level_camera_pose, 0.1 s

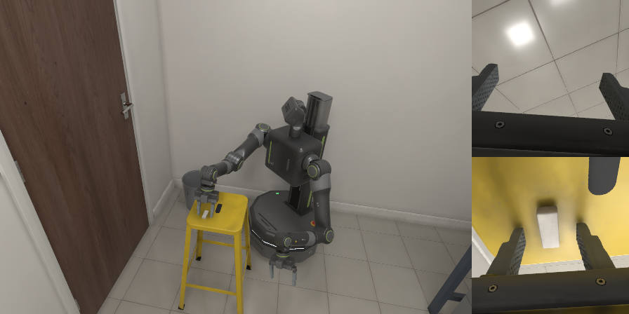R -107 993 1050, -6 96 -27, 97 0 -23, 55. L 287 1273 896, 6 91 -41, 80 -29 -53, 110. Camera 1660, 2 53 85, 100 -4 0
R473748512494596473597500477055 L572818474506591459580471447110

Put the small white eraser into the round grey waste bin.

R473748512494596473597500477015
